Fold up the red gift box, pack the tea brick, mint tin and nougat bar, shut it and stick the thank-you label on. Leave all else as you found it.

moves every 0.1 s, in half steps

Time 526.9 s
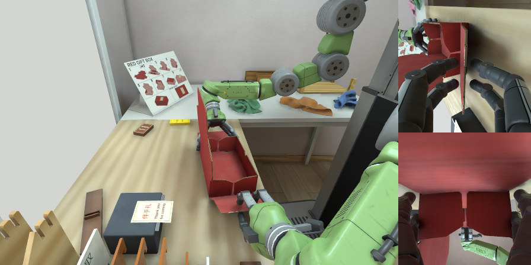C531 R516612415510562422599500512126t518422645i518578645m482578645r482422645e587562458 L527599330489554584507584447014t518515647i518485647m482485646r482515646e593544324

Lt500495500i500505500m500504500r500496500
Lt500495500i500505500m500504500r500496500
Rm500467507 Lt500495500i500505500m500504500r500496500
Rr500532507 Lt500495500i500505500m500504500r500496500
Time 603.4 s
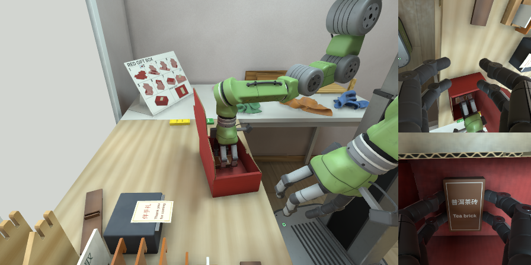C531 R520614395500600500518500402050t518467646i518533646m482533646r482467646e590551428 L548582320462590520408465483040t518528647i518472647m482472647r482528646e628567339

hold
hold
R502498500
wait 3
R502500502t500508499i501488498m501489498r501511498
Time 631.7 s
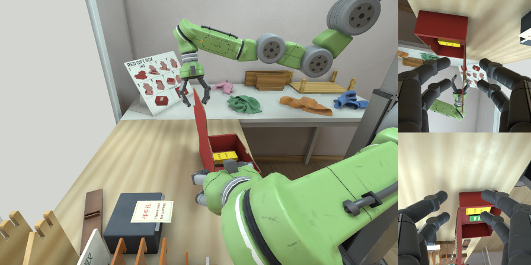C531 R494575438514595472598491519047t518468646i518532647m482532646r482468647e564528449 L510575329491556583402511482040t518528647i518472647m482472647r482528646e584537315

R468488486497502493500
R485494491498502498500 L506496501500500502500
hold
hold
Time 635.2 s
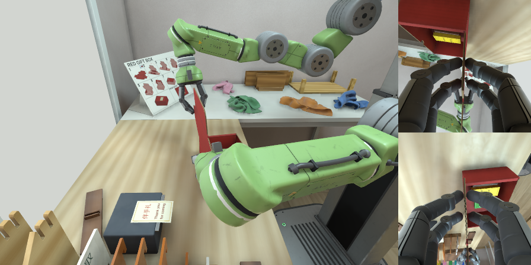C531 R494574418515595471598489515002t518492647i518510647m482512646r482490647e561525441 L507578347493555583402512484001t518507647i518490647m482490647r482510647e583543323

Rt500501500i500495500m500495500r500505500 Li500501499m500501499r500495500
Ri500500499m500495500r500504500 Lt501497499i500503499m500503499r500499500
Ri500500499m500498500r500501500 Lt501492496i500509496m500509496r500494497
Rt500507497i500492497m500495498r500506497 Lt500488494i500515493m500516493r500488493
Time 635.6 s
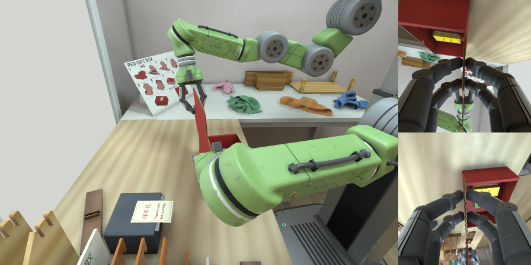C531 R494574418515595471598489515001t518492647i518510647m482510647r482493647e561525441 L507578347493555583402512484000t519506647i518491647m482491647r482507647e583543323

Rt500511495i500485494m500489494r500513493 Lt500486493i500519491m500519491r500485492
Rt500514494i500481492m500484492r500517491
R504498501500502500500 L504498501
R508498501502510500500e504512499 L506498501500492500500
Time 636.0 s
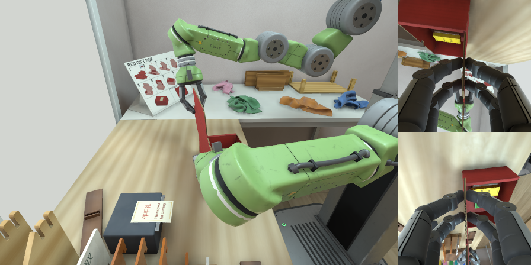C531 R494574418515595471598489514000t518494647i518508647m482508646r482494646e561525441 L507578347493555583402512484000t518506647i518492647m482492647r482506646e583543323

R512498500504522503500t500512494 L511498504498482500500m500517492
R525496498505544505500 L523498508494466501500
R535496498505568505500 L530498513491448503500
R540496493505584507500 L537498519493436503500
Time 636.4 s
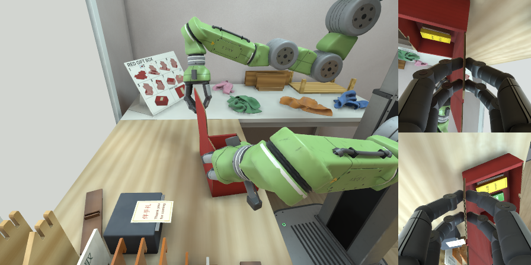C531 R499574418500596473597492475000t519494647i518507647m482508646r482495646e571531441 L510577348468559574411509455000t518506647i518492647m482492647r482506645e598554328

R541498487505594507500 L538498525495428503500
R538498478505600507500 L534500528495424503500
R533500473505600507500 L529500531495424503500
R525500470503598507500 L524500535495422503500
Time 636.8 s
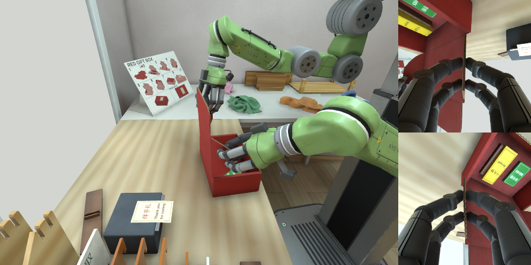C531 R506574414479597485555499417000t519494647i518507647m482508646r482494646e589538438 L517577353433561543449504414000t518506647i518492647m482493646r482506646e625567342

R522502469501594508500 L520502536495422503500
R517502474499576508500 L514502539495422503500
R511502482499552506500 L509504540495424505500
R506502489499528504500 L506502536497432508500
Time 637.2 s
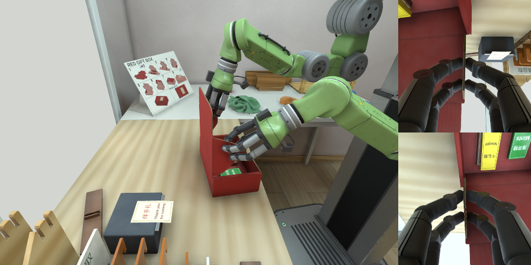C531 R508574411470595497512501401000t518494647i518507647m482508646r482494646e596541434 L519577358420560504496501400000t518506647i518492647m482493646r482506645e639570348

Re489550494 L505502531498440510500e481514515
R508504499497502508500 L508504524498458514500
R516508503495500517500 L516508515497478520500
R530516503495500530500 L527518509497492530500
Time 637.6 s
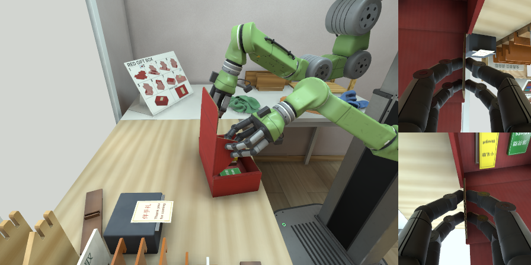C531 R509575410464593497507499400000t518494647i518507647m482508646r482494646e600544435 L520578362417551477527500404000t518506647i518492647m482493647r482507646e639573349

R540522505493498539500 L533524508493498539500
R543528507492498545500 L534530506490502545500
R541534509494496548500 L532536503490504547500
R537538508494494546500 L528538503490506547500
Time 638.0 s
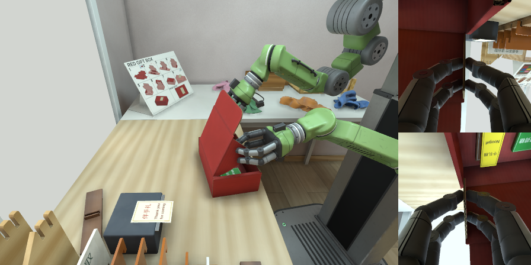C531 R517580412437577492509497400000t518494647i518507647m482508646r482494646e623557443 L527583363406522474527503404000t518506647i518492647m482493647r482506646e653578342

R533538508496494546500 L526538504490506545500
R525530506498496538500 L517532505492506537500
R517522505498496526500 L511522504494504525500
R510512504500498514500 L506512501498502514500
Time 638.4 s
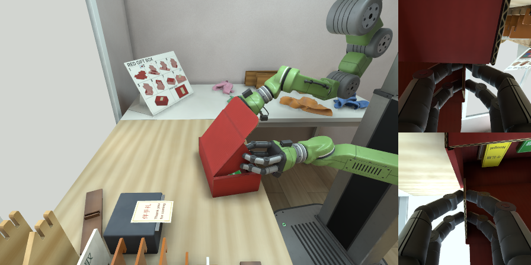C531 R522585413420558487513497401000t518494647i518508647m482508646r482494646e641563451 L531589364403495477522503403000t518506647i518492647m482493647r482507646e657582339

R504504501
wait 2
Rt500507497i500491496m500492496r500509496
Rt500501500i500499500m500499500r500501500
Rt500499500i500501500m500501500r500499500
Rt500499500i500501500m500501500r500499500
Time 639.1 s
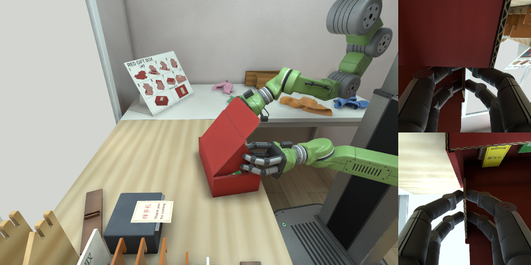C531 R522585413418556488513497401001t518492648i518509647m482510647r482492647e643564452 L531589364403493478522504403000t518506647i518492647m482493647r482507646e658582339

Rt500498499i500502499m500502499r500498499
Rt500498499i500503499m500503499r500498499 Li501518491m501516492r501486493
Rt500492499i500507500m500508500r500492499
Rt500486499i500512500m500513501r500487500
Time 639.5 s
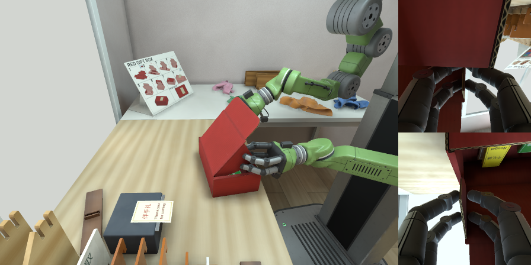C531 R522586413418556488513497401012t518486647i518513646m482515646r482488646e643564452 L531589364403493478522504403000t518506647i518492647m482493647r482507646e658582339

Rt500480499i500516501m500517501r500483501 Lt499487493i501518491m501516492r501486493
Rt500482499i500518500m500518500r500482500 Li501518491m501516492r501486493
Rt500486500i500517500m500518500r500483500 Li501517491m501516492r501486493
Rm500511500r500488500 L502500502t500487494i501517491m501516492r501486493
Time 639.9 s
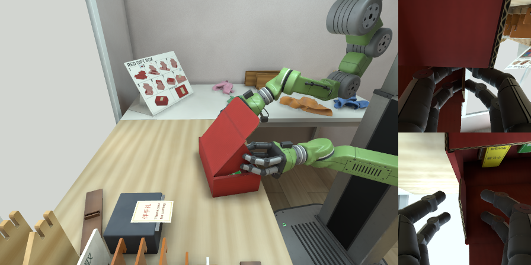C531 R522586413418556488513497401053t518464646i518533647m482535647r482467646e643564452 L531589364403493478522504403000t518506647i518492646m482493647r482507646e658582339

Rm500504500 Li501517491m501516492r501486493
Li501517492m501516493r501486494
R504498501 Li501517492m501516493r501486494
R508494501 Li501517492m501516492r501486493
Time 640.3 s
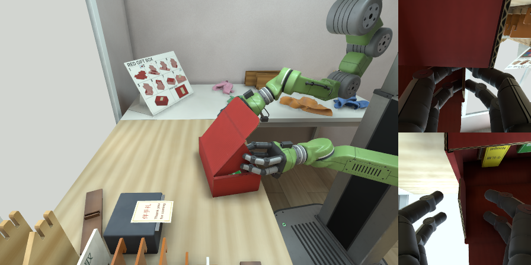C531 R523585413418556488513497401058t518462646i518537647m482537647r482463647e643564452 L531589364403493478522504403000t518506647i518492647m482493647r482507646e657582339

R518486503
R534472506
R549454508
R561436510
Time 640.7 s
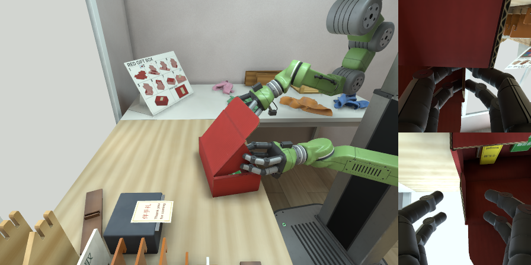C531 R531578414418556488513497401058t518462646i518537647m482537647r482463647e648561455 L531589364403493478522504403000t518506647i518492647m482493647r482507646e657582339

R565426509504496501500
R560424506513490498500
R547430500527480495500
R528442491548464492500 Li501517492m501516492r501486493
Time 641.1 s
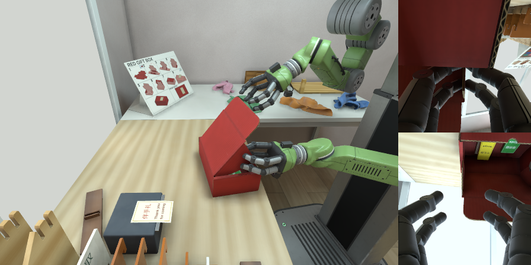C531 R543563415421560487524511404058t518462646i518537647m482537647r482463647e651561460 L531589364403493478522504403000t518506647i518492647m482493647r482507646e657582339

R511454484564450491500 Li501517492m501516492r501486493
R504458478571440490500 Li501517492m501516492r501486493
R502460476571436488500 Li501517492m501516492r501486493
R500462476569432488500 Li501517492m501516492r501486493
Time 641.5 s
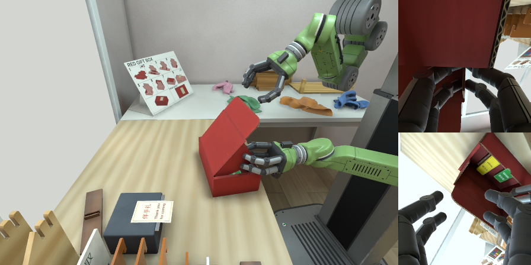C531 R544554410432572488563550441058t518462646i518537647m482537647r482463647e639556453 L531589364403493478522504403000t518506647i518492647m482493647r482507646e657582339

R500462476565430487500 Li501517492m501516492r501486493
R498462475561428488500 Li501517492m501516492r501486493
R489468468553434487500 Li501517492m501516492r501486493
R471480454539450484500 Li501517492m501516492r501486493
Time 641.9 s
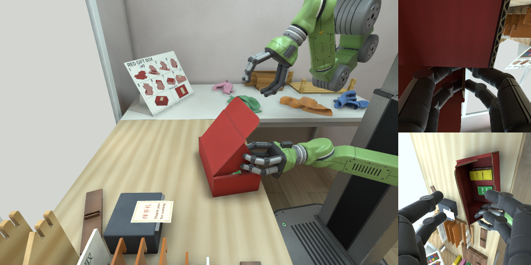C531 R543547404445583490583556503058t518462646i518537647m482537647r482463647e622553442 L531589364403493478522503403000t518506647i518492647m482493647r482507646e657582339

R454490439525468482500 Li501517492m501516492r501486493
R440500427512486480500e408466431 Li501517492m501516492r501486493
R434510422505496481500e414462436 Li501517492m501516492r501486493
R435522428503500480500e426466445 Li501517492m501516492r501486493e502504500
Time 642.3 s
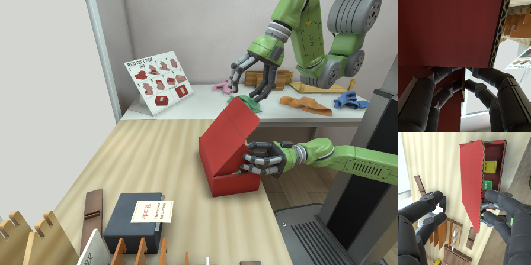C531 R530549388459591494590541517058t518462646i518537647m482537647r482463647e603545427 L531589364403493478522504403000t518506647i518492647m482493647r482507646e657581339

R451534445501502482500e446478462 Li501517492m501516492r501486493
R476544472500502488500 Li501517492m501516492r501486493
R501546492499502494500 Li501517492m501516492r501486493
R524546504498502500500 L502500500i501517492m501517492r501486494
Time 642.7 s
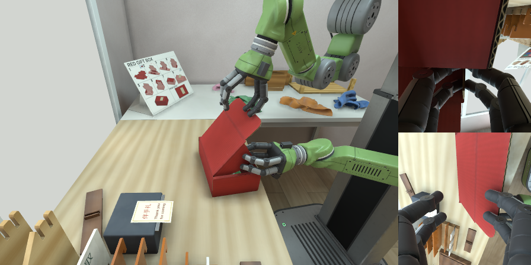C531 R526558382468594495593533517058t518462646i518537647m482537647r482463647e596543422 L531590364403493478522503402000t518506647i518492647m482493647r482506646e657582339

R531546507497500504500m500501500 Li501517492m501516492r501486494
R527550507i500501500 Li501517492m501516492r501487494
R517556505e528534517 L500494500500500500500i501517491m501516492r501487493e498502502
R508556501i500503500m500503500 Li501517491m501516492r501487493
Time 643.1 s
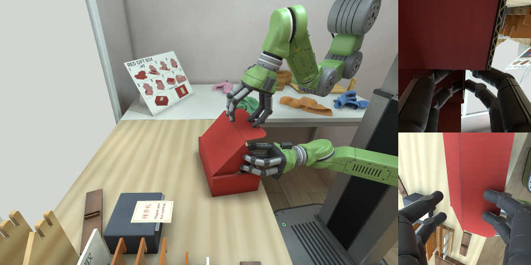C531 R530567383466594494592534517056t518462646i518535646m482535646r482463647e602551425 L531590364403493478522503402000t518506647i518493647m482493646r482506645e658582339

R502550500i500504501m500504501 Li501517491m501516492r501487493
R500538500i500505501 Li501517492m501516492r501487494
R500526502m500505501 Li501517492m501516492r501487494
R500514502i500505501m500504501 Lt499486493i501517492m501516492r501487494
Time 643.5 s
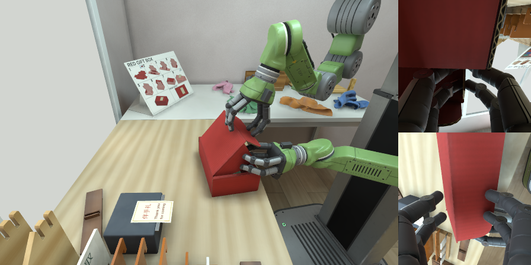C531 R530574383467594494592534517059t518462646i518538647m482538647r482463647e603555427 L531590364403493478522503402000t518506647i518493647m482493646r482506645e658582339

L502498502i501517492m501516493r501487494
Ri500502500 Li502517492m502516493r502487494
Li502517492m502516493r502487494
Ri500499500 Li502517492m502516493r502486494
Ri500498500m500501500 Lt500492497i501510496m501509496r501492497
Lt500499500i500501500m500501500r500499500
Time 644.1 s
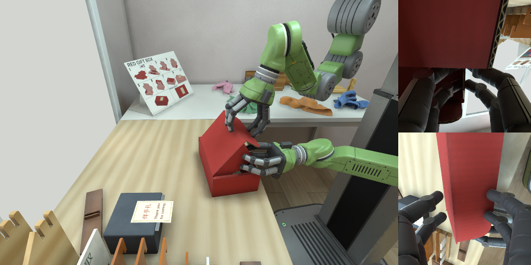C531 R530574383466594494592534517061t518462646i518540647m482539647r482463647e603556427 L531590364403493478522503402000t518506647i518492647m482493647r482507646e657582339

Ri500498500 Lt500501500i500499500m500499500r500501500
R502502502i500498500 Lt500501500i500499500m500499500r500501500
Rm500499500 Lt500502499i500498499m500498499r500502499
Ri500498500 Lt500502499i500497499m500497499r500502499
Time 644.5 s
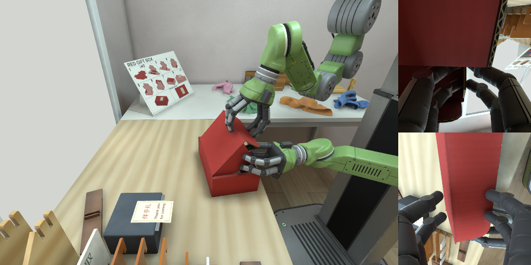C531 R530574383466594494592534517060t518462646i518538647m482539647r482463647e603556427 L531589364403493478522503402003t518509648i518491647m482491647r482509646e657582339

Rm500498500 Lt500508499i500492500m500493500r500509500
Lt500513499i500489500m500489500r500515500
Lt500513498r500512500
Lt500505499r500505500
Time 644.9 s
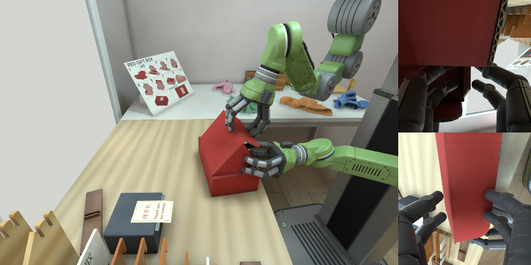C531 R530574383466594494593534517059t518462646i518538647m482539647r482463647e603556427 L531589364403493478522503402025t518522646i518481647m482482646r482521646e657582339

Lt500499500
Rm500498499 Lr500498501
Ri500498500
hold
L504500501
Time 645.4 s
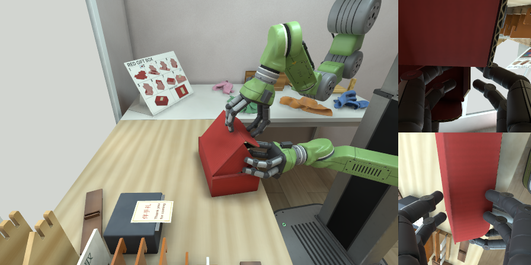C531 R530574383466594494593534517059t518462646i518538646m482537646r482463647e603556427 L531590364403493478522503402026t518521646i518479647m482479646r482521647e657582339

Rm500501500 L510500502
Rm500501501 L521500506
L537502508
L549502500
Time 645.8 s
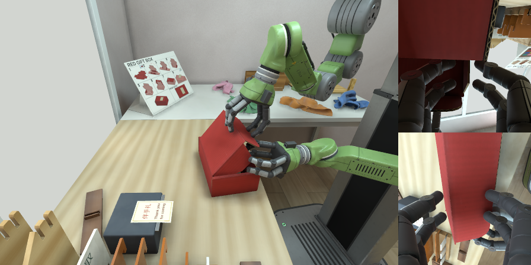C531 R530574383466594494593534516059t518462646i518537646m482537646r482463647e603556427 L534590365403493478522503402026t518521646i518479647m482479646r482521647e660581337

L554500483
L546500459500500500500
L532498434501500496500
Ri500499500 L513496425503500484500
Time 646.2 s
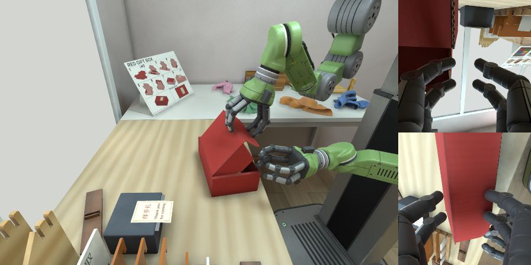C531 R530574383466594494593534516059t518462646i518537647m482537647r482463647e603556427 L545590356403495478522503402026t518521646i518479647m482479646r482521647e670578331

L490492437503500470500
L473484455504502462500
L465480470507502459500e486458544
Rm500501500 L461478479507502457500
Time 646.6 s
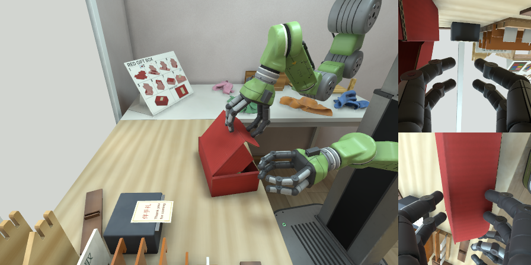C531 R530574383466594494593534517058t518462646i518537647m482537647r482463647e603555427 L540588345404521479522502402026t518521646i518479647m482479646r482521647e675571339

L457482480508502453500
L453484480509504449500
L445484487511508447500
Re493514495 L438488493513508447500
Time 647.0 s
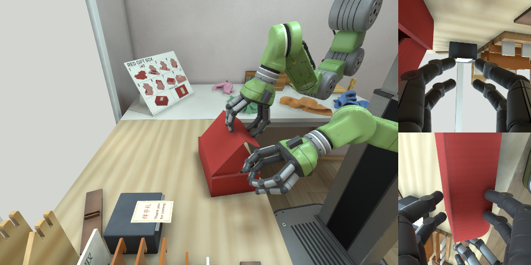C531 R530574383466594494592534516058t518462646i518537646m482538647r482463647e604555427 L530586340418554484520501402026t518521646i518479647m482479646r482521647e657565346

Ri500500501 L426498506517508448500
L416508516521508449500
L417512522521506451500
L425516524518504454500
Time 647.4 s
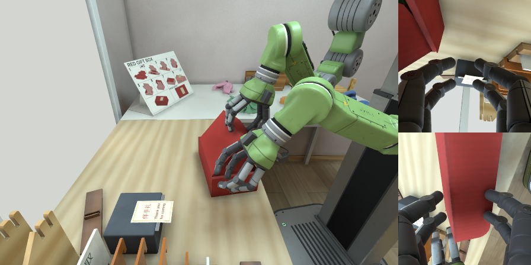C531 R530574383466594494592534517059t518462646i518537647m482538647r482463647e603557426 L515587343439579496516507402026t518521646i518479647m482479646r482521647e623557347

L429516522517504458500
L435518525517504462500
Ri500500499 L438518528516504464500
L450524540516504466500
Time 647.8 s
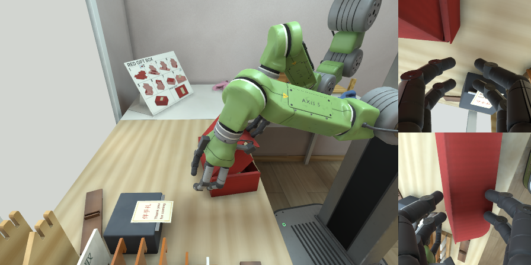C531 R530574383466594494592534517059t518462646i518537647m482538647r482463647e603557426 L499593349469595510517516403026t518521646i518479647m482479646r482521647e595544345

L464530555518504469500
L483536564517504474500e425476511
Rm500499500e500498500 L497534566514504478500e447500515
L511530555511504484500e469510515
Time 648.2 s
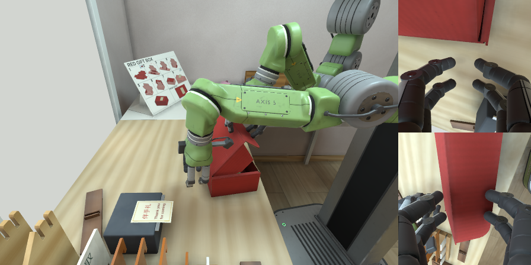C531 R530575383466594494593534517059t518462646i518538646m482538646r482463647e603557427 L495601362491597522518523404026t518521646i518479647m482479646r482521647e578537348

L518516538508504491500
Ri500500501 L525512521
L519502509
L514502502
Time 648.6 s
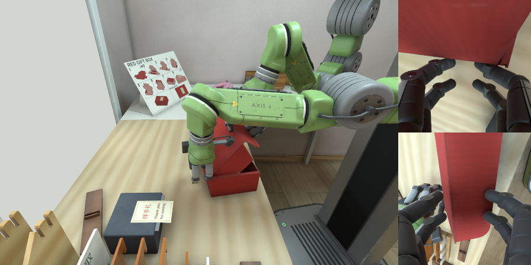C531 R530574383466594494592534517059t518462646i518537646m482537646r482463647e603556427 L498603367495597525517526405026t518521646i518479647m482479646r482521647e579539349

hold
hold
R498506500501500494500
R494512499502500486500
